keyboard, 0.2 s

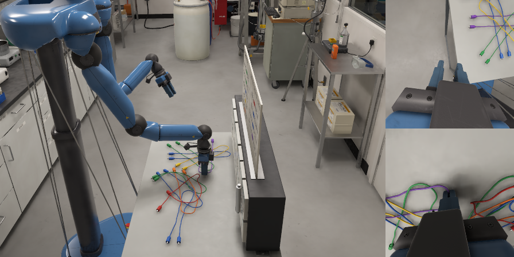R 29 1082 1492, 0 100 0, -14 0 -99, 3. L -143 873 1976, 47 87 -17, -34 0 -94, 28. Base. Camera 1094, -1 49 87, 100 3 0

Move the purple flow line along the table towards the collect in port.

R> x3
